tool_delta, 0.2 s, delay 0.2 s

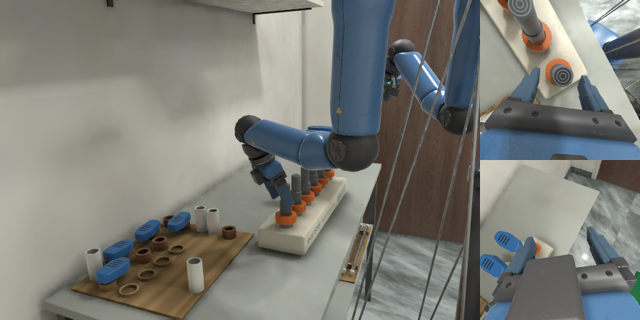R 476 172 1398, -14 71 69, 98 0 19, 94. L 99 391 1002, 37 91 15, 38 0 -93, 70. Base. Camera 542, -1 27 96, 100 5 0

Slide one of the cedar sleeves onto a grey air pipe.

R500500500 L474488470497473507484 B500500500
